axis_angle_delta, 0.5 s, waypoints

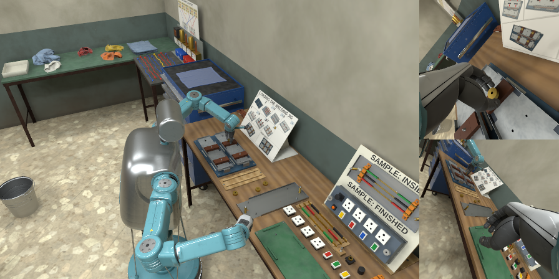R 392 -437 191, 15 21 -97, 55 79 26, 22, tips 15 29 124, 22 65 125, 4 65 125. L 499 375 66, 0 0 -100, 8 -100 0, 31, tips 15 -24 125, 24 -69 125, 6 -70 125. Base. Camera 173 -1203 1198, 10 81 -57, 99 -15 -4

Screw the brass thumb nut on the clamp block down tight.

right position: 0.0 0.0 0.0; gripper: 2.2; thumb: 0.0 0.0 0.0; index: 0.0 0.0 0.0; middle: 0.0 0.0 0.0
left position: -0.1 0.0 0.0; rotation: -0.43 0.54 0.73 0.6; gripper: 2.0; thumb: 0.0 -0.6 0.0; index: 0.0 0.5 0.0; middle: 0.0 0.5 0.0
base: 0.0 0.0 0.0
